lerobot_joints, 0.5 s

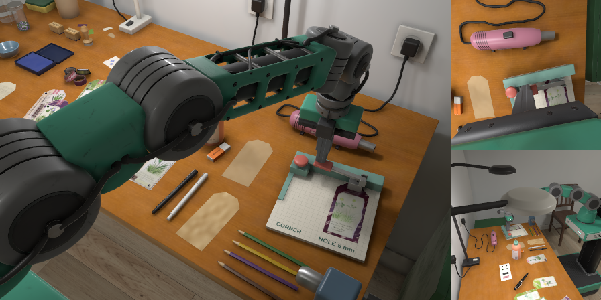R joints 15 64 7 40 -5 64 -20, 717 -162 824, 8 1 -100, 15 -99 0, 0. Torso joints 516. Camera 100 -328 1467, 58 39 -72, 55 -84 -2
{"j1.pos": 15.1, "j2.pos": 64.4, "j3.pos": 7.0, "j4.pos": 40.1, "j5.pos": -4.5, "j6.pos": 64.4, "j7.pos": -19.8, "grip.pos": 0, "t1.pos": 516.4}

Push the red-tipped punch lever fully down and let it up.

{"j1.pos": 14.9, "j2.pos": 68.5, "j3.pos": 6.7, "j4.pos": 37.7, "j5.pos": -4.2, "j6.pos": 63.2, "j7.pos": -19.9, "grip.pos": 0, "t1.pos": 515.9}
